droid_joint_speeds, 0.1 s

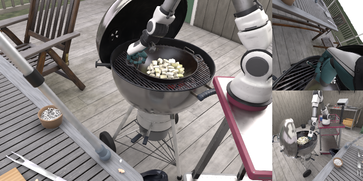R joints 34 30 6 129 38 -13 -62, 708 -368 836, -20 -24 -95, 96 -24 -14, 0, tips 18 37 106, 20 52 108, 7 44 70, -10 41 61. Camera 738 741 1508, -2 -80 -60, -100 -1 5

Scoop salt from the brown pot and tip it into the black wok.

[0.62, -0.03, 0.16, 0.07, -0.37, 0.05, 0.20, 1.00, 0.000, 0.000, 0.000, 0.000, 0.000, 0.000, 0.000, 0.000, 0.000, 0.000, 0.000, 0.000]
